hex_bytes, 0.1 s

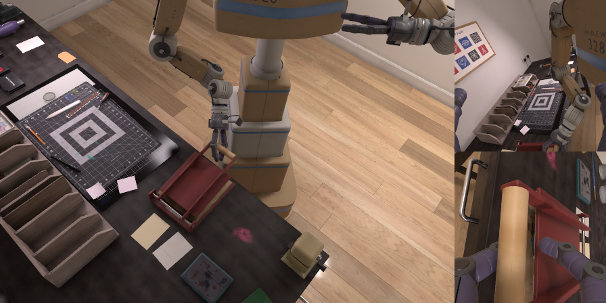R 20 1024 693, 1 61 -79, -44 -71 -55, 16, tips 0 -16 146, 0 16 146. L 314 504 746, -96 7 27, 28 38 88, 126, tips 0 75 146, 0 -74 147. Camera 1101, 4 82 57, 100 -5 0

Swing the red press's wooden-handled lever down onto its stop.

7EA7CC823800800800FD0800800800800800800800800800800800800000800800800800800800
